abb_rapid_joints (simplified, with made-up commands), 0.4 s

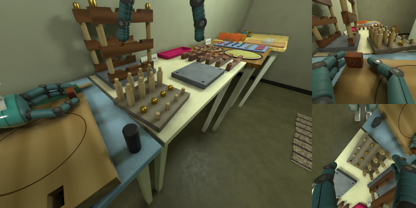R joints 111 39 -85 93 107 -82 -15, 438 -11 222, 0 1 -100, 0 100 1, 126, tips 0 -75 146, 12 74 147, -12 74 147. L joints 8 69 -35 108 18 15 118, 444 253 58, 71 -67 -21, -70 -70 -13, 51, tips 0 16 144, 12 -51 146, -12 -53 147. Torso joints 481. Base. Head 0 40. Camera 193 0 245, 77 0 -64, 0 -100 0
T_ROB_R: MoveAbsJ [110.6,39.1,-85.2,93.3,106.7,-81.8,-14.7], v10, fine, tool0;
T_ROB_R: g_MoveTo 126.1;
T_ROB_R: Set_thumb [0.0,-74.9,145.6];
T_ROB_R: Set_index [11.5,73.6,146.7];
T_ROB_R: Set_middle [-11.5,73.6,146.7];
T_ROB_L: MoveAbsJ [7.8,69.1,-34.5,107.5,18.1,15.3,117.7], v10, fine, tool0;
T_ROB_L: g_MoveTo 51.1;
T_ROB_L: Set_thumb [0.0,16.2,143.7];
T_ROB_L: Set_index [11.5,-51.3,146.5];
T_ROB_L: Set_middle [-11.5,-52.7,147.2];
Set_torso [480.9];
Set_base [0.0,0.0,0.0];
Set_head [0.1,40.0];

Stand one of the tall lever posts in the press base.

T_ROB_R: MoveAbsJ [110.5,39.1,-85.3,93.3,106.7,-81.8,-14.7], v10, fine, tool0;
T_ROB_L: MoveAbsJ [6.9,69.7,-34.0,108.0,18.3,15.7,117.7], v10, fine, tool0;
T_ROB_L: g_MoveTo 48.5;
T_ROB_L: Set_thumb [0.0,14.1,145.1];
T_ROB_L: Set_index [11.5,-51.9,146.3];
T_ROB_L: Set_middle [-11.5,-51.8,147.0];
Set_base [0.0,-0.1,0.0];
Set_head [0.1,39.9];
